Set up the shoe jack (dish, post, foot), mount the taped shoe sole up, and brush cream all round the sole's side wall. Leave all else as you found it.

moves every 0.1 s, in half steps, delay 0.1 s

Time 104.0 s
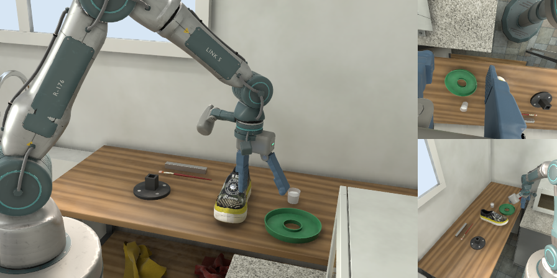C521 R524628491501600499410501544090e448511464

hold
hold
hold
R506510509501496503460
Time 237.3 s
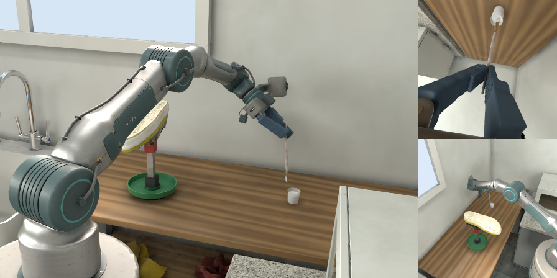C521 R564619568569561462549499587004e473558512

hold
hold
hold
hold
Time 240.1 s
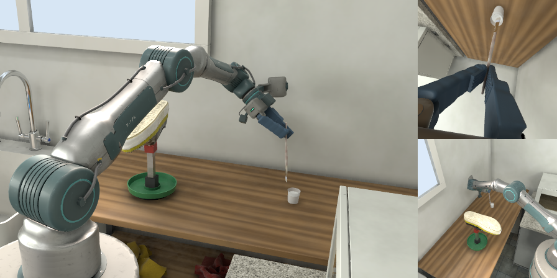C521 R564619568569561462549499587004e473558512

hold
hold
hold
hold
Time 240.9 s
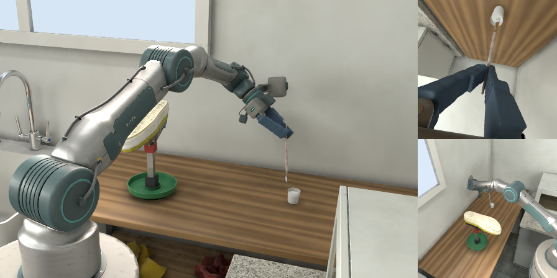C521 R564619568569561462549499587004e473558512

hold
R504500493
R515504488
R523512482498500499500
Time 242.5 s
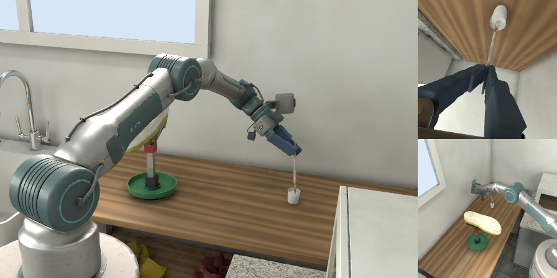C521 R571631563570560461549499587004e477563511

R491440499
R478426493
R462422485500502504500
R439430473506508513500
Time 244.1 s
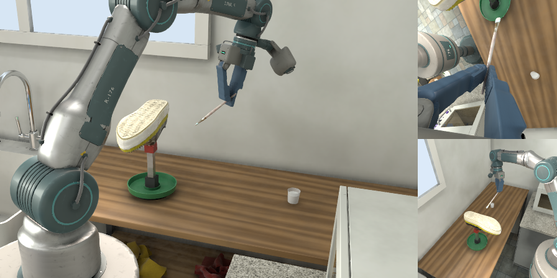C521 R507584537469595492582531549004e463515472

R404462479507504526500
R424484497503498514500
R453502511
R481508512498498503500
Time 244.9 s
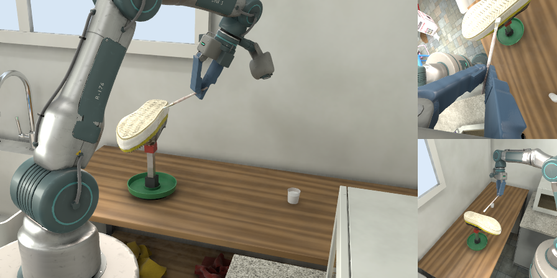C521 R491581536457590495577540550004e458512468

hold
hold
hold
hold
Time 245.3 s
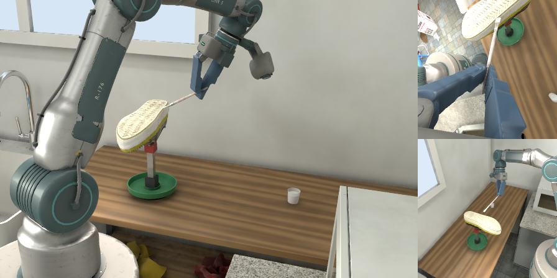C521 R491581536457590495577540550004e458512468

hold
hold
hold
hold
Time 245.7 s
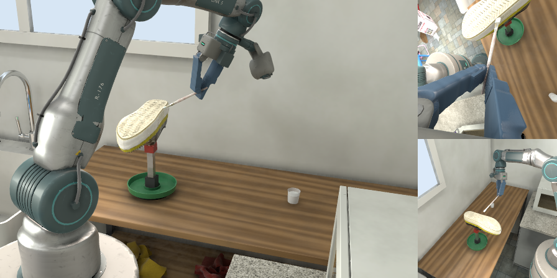C521 R491581536457590495577540550004e458512468

hold
hold
hold
hold
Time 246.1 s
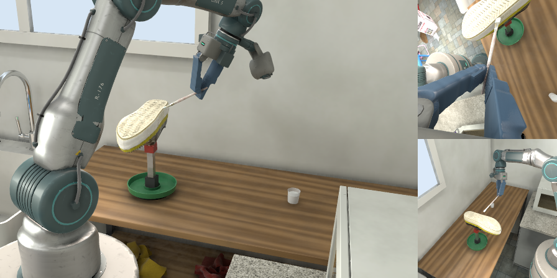C521 R491581536457590495577540550004e458512468

hold
hold
hold
hold
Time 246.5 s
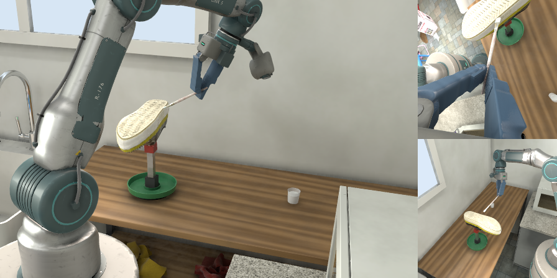C521 R491581536457590495577540550004e458512468

hold
hold
hold
hold
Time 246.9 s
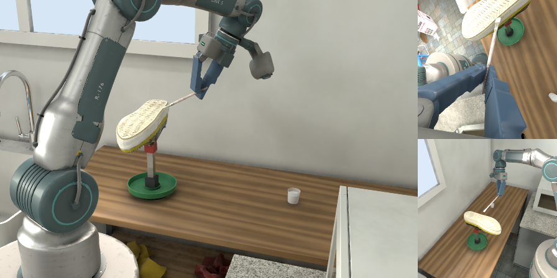C521 R491581536457590495577540550004e458512468

hold
hold
hold
hold
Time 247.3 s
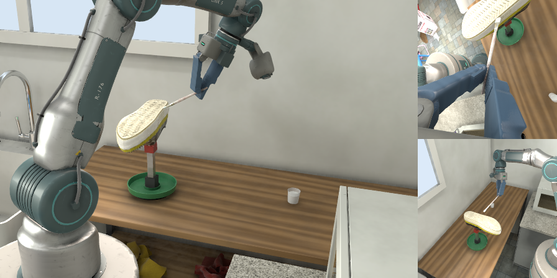C521 R491581536457590495577540550004e458512468

hold
hold
hold
hold
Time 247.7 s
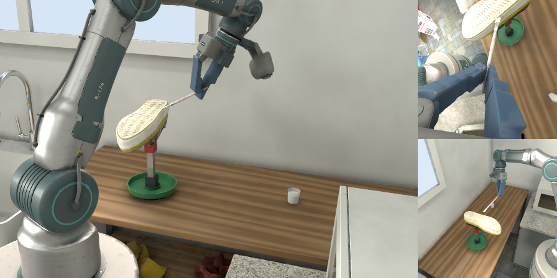C521 R491581536457590495577540550004e458512468

hold
hold
hold
hold
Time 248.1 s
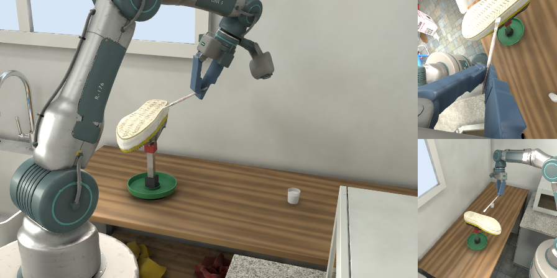C521 R491581536457590495577540550004e458512468

hold
hold
hold
hold
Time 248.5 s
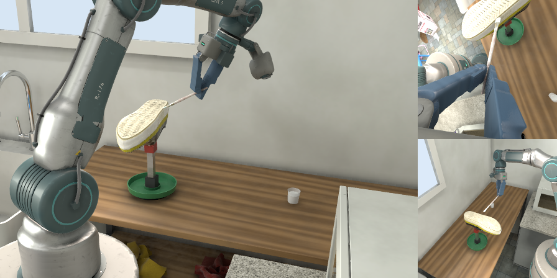C521 R491581536457590495577540550004e458512468

hold
hold
hold
hold
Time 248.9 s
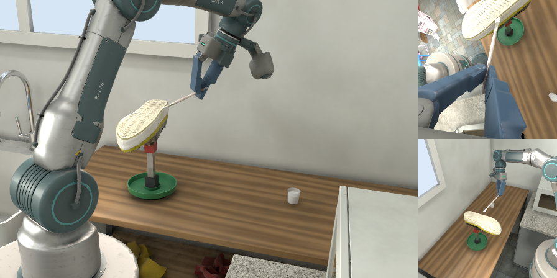C521 R491581536457590495577540550004e458512468

hold
hold
hold
hold
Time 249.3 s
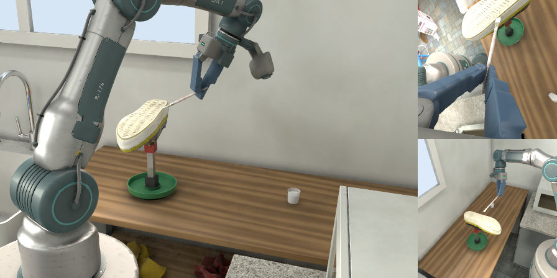C521 R491581536457590495577540550004e458512468

hold
hold
hold
hold
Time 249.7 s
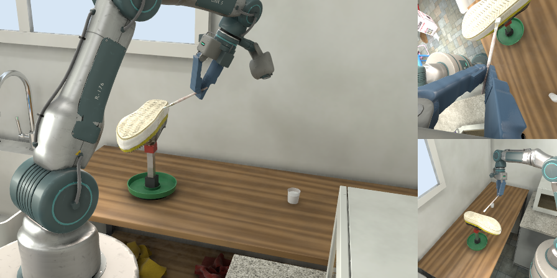C521 R491581536457590495577540550004e458512468

hold
hold
hold
hold
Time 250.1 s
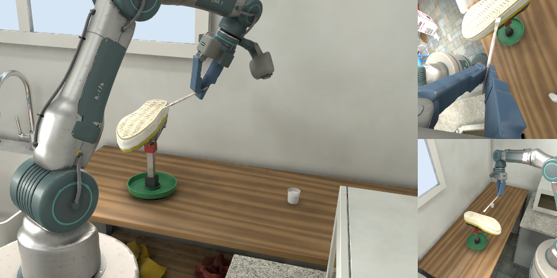C521 R491581536457590495577540550004e458512468

hold
hold
hold
hold
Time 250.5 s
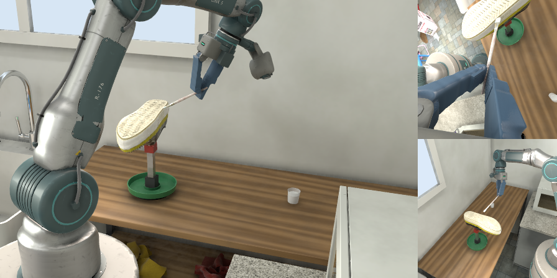C521 R491581536457590495577540550004e458512468

hold
hold
hold
hold
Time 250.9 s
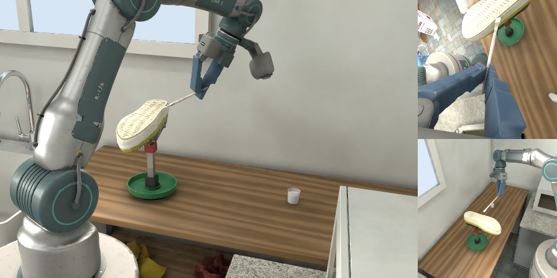C521 R491581536457590495577540550004e458512468

hold
hold
hold
hold
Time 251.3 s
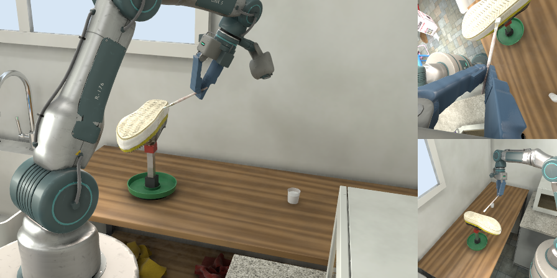C521 R491581536457590495577540550004e458512468

hold
hold
hold
hold
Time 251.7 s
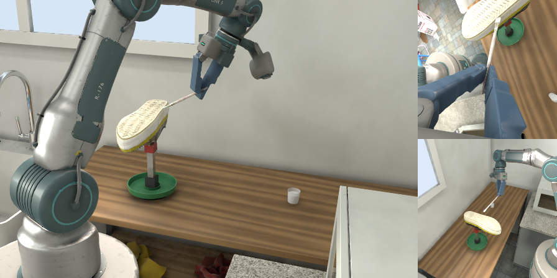C521 R491581536457590495577540550004e458512468

hold
hold
hold
hold
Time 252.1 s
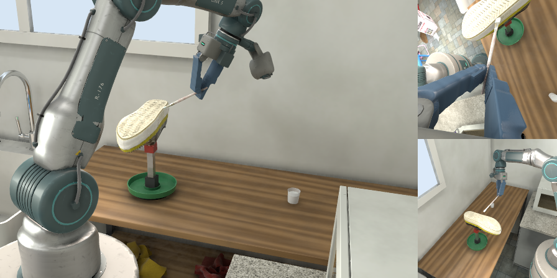C521 R491581536457590495577540550004e458512468

hold
hold
hold
hold
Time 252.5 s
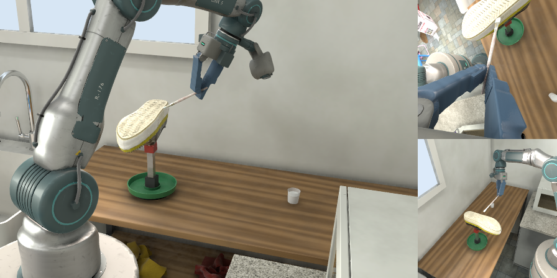C521 R491581536457590495577540550004e458512468

hold
hold
hold
hold
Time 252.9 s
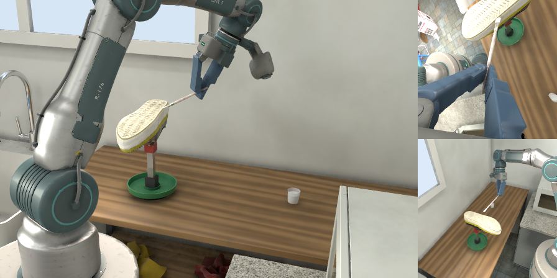C521 R491581536457590495577540550004e458512468

hold
hold
hold
hold
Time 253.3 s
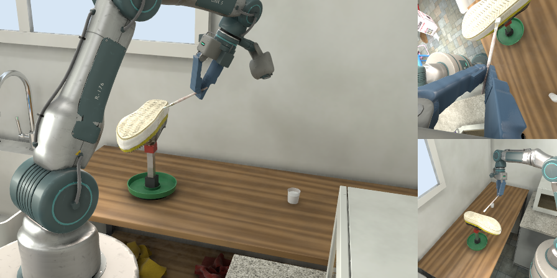C521 R491581536457590495577540550004e458512468

hold
hold
hold
hold
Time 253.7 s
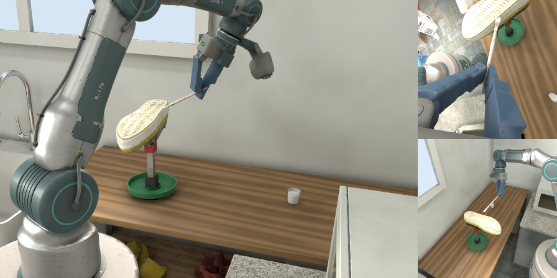C521 R491581536457590495577540550004e458512468

hold
hold
hold
hold
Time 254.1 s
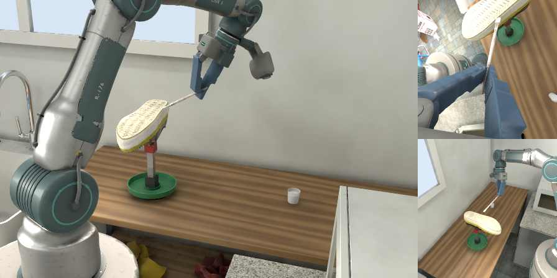C521 R491581536457590495577540550004e458512468

hold
hold
hold
hold
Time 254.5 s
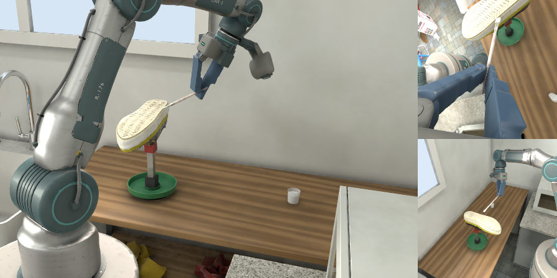C521 R491581536457590495577540550004e458512468

hold
hold
hold
hold
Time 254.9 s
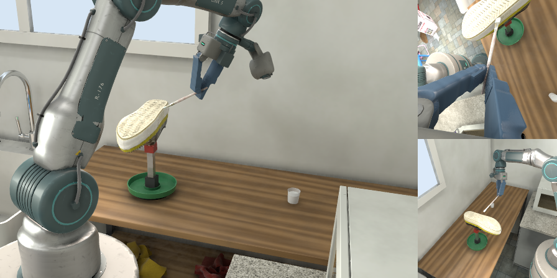C521 R491581536457590495577540550004e458512468

hold
hold
hold
hold
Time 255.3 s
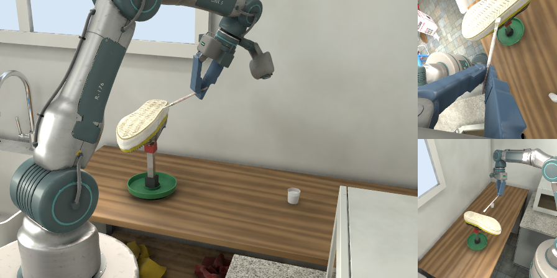C521 R491581536457590495577540550004e458512468

hold
hold
hold
hold
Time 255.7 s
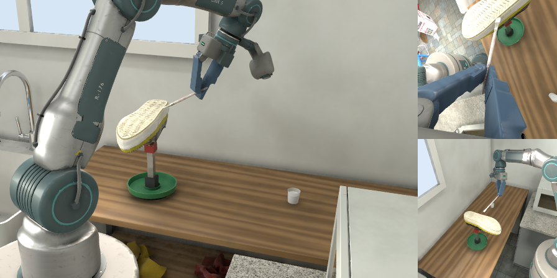C521 R491581536457590495577540550004e458512468

hold
hold
hold
hold
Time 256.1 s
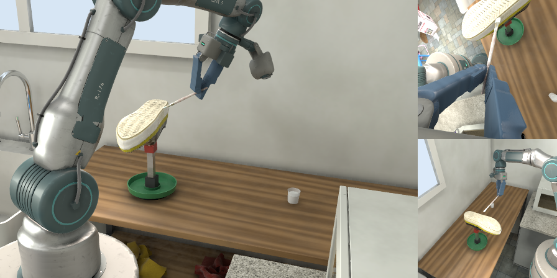C521 R491581536457590495577540550004e458512468

hold
hold
hold
hold
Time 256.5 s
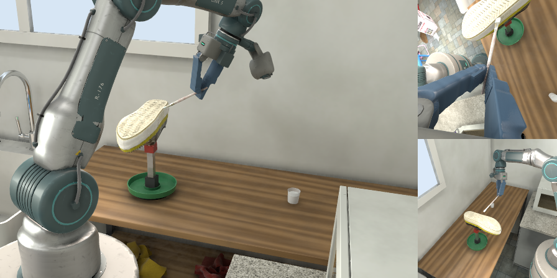C521 R491581536457590495577540550004e458512468

hold
hold
hold
hold
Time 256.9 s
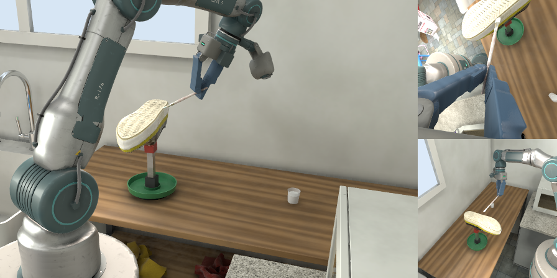C521 R491581536457590495577540550004e458512468

hold
hold
hold
hold
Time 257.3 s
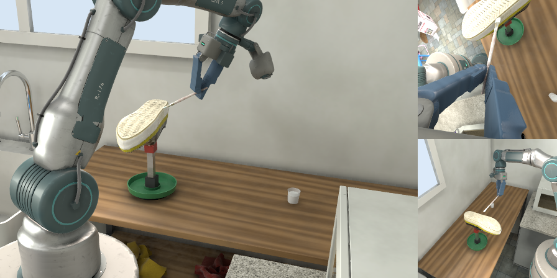C521 R491581536457590495577540550004e458512468

hold
hold
hold
hold
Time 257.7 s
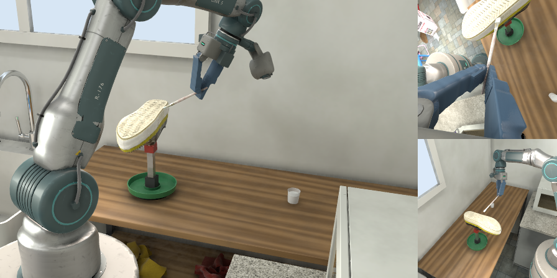C521 R491581536457590495577540550004e458512468

hold
hold
hold
hold
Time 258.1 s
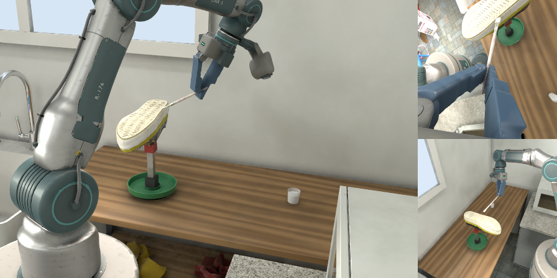C521 R491581536457590495577540550004e458512468

hold
hold
hold
hold
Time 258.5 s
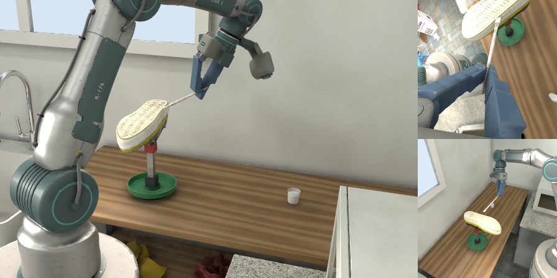C521 R491581536457590495577540550004e458512468

R498506499
R498516496501500498500
R499528494499502497500
R499536494
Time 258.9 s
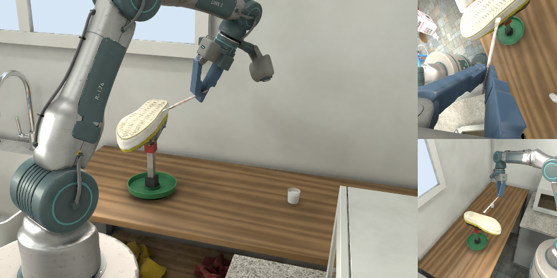C521 R491584536457590495578539549004e458512468

R493534496501502498500
R489522495
R479506492
R474494488
